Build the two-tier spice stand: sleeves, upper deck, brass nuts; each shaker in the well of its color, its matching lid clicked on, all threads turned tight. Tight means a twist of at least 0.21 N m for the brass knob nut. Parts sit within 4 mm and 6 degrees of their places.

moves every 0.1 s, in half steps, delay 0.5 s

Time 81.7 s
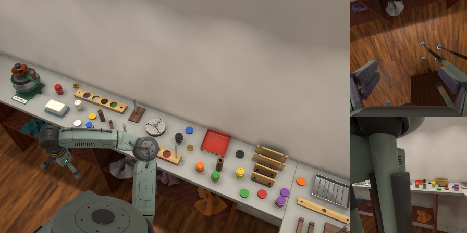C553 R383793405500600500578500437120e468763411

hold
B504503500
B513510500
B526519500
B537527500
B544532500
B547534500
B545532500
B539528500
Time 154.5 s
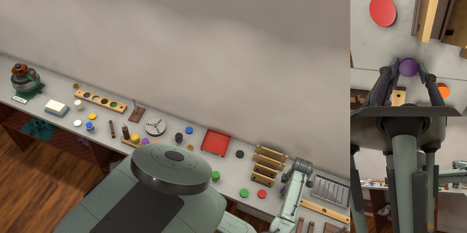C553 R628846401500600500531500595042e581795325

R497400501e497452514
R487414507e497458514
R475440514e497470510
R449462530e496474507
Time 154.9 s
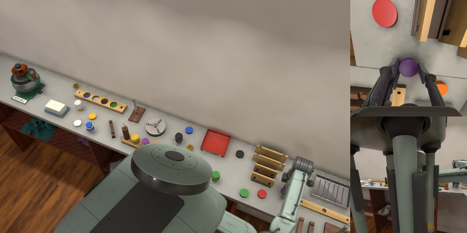C553 R629842401500600500531500595041e581793325

R423480544e495478504
R408490552e498482508
R403498553e501484512
R403502553e505484516
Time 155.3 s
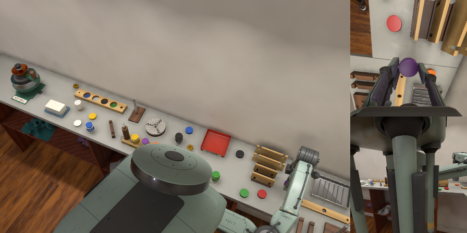C553 R626822402500600500531500595041e580782328

R404504556e509482522
R404506556e511482531
R401508557e511480535
R402508555e513478540
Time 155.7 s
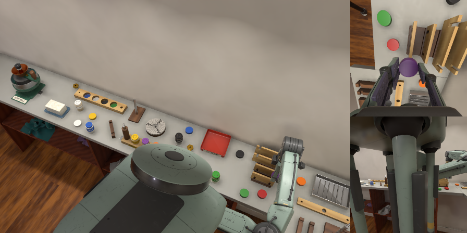C553 R610819411501600500531500595041e579779329

R405510554
R405510554e531502561
R405510552e532504568
R403510553e533506580
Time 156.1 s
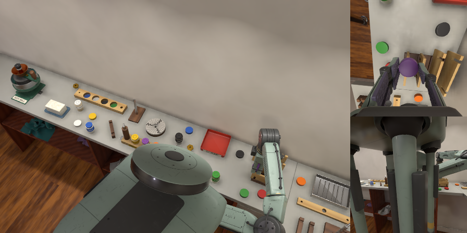C553 R587820424501600499531500595041e581773335

R401508552e530506590
R401508552e529512601
R403508549e520508605
R401508548e514510613
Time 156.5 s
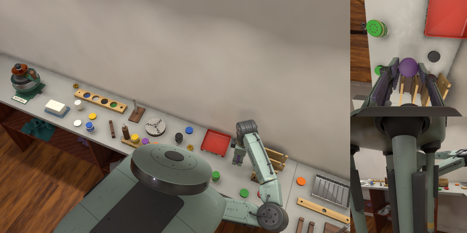C553 R570822434501600500531500595041e585771344

R397508546e507508618
R399506543e493496614
R398504542e485502621
R395504538e476504620
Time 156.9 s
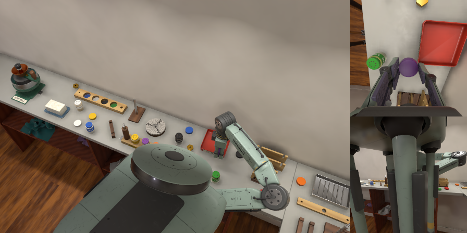C553 R549823445501600500531500595041e591772363

R394504535e467514625
R393502533e457502615
R393500528e447506612
R392498521e440504604
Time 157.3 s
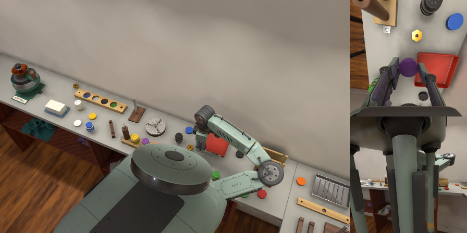C553 R527825454501600500531500595041e592772388

R391496516e431496595
R393494512e427500589
R390494508e418508588
R388498508
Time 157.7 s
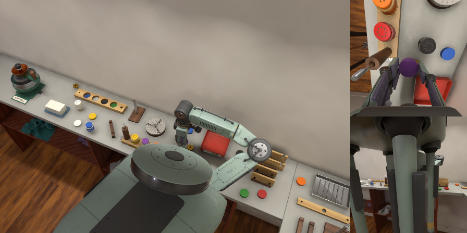C553 R505825461501600500531500595041e584773414

R392500505
R410504505e422514559
R430510504e439530549
R462512503
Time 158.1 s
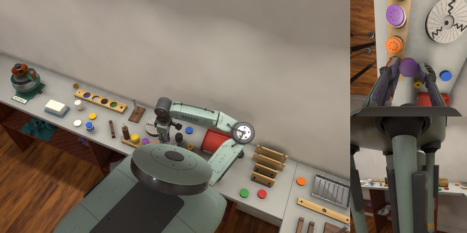C553 R479824464501600500531500595041e565774440

hold
R500498500
hold
R500502500
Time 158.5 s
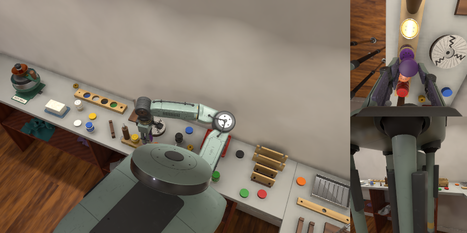C553 R459825465501600499531500595041e548776453

R500506500
R500512500
R500518500
R500518500
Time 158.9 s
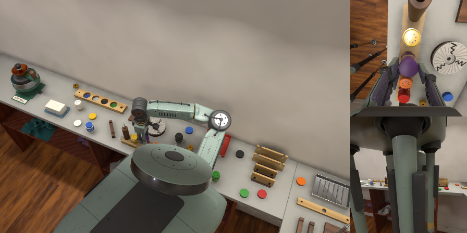C553 R458826466500600500531500595041e547776453

R500514500
R500510500
hold
hold
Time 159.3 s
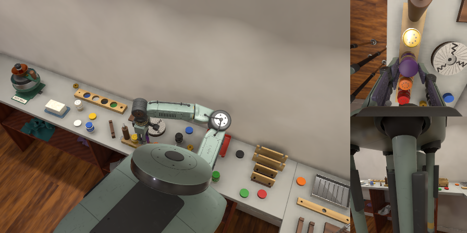C553 R458828466500600500531500595041e547777454

hold
hold
R500502500500500500513
hold
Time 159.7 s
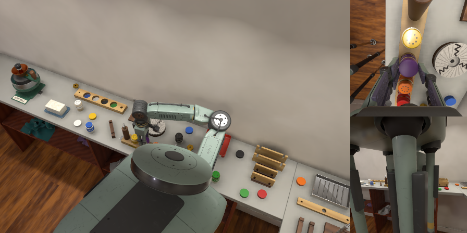C553 R458830466500600500531500595041e547779454

hold
hold
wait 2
R500490500
R500474500
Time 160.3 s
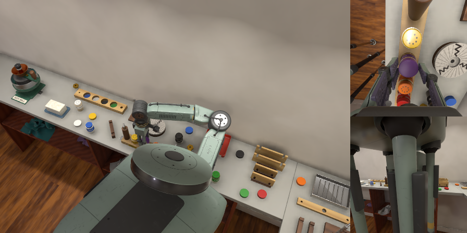C553 R458831466500600500531500595049e547779454

R500470500500500500471
R500480500
R502494501
hold
R500508500
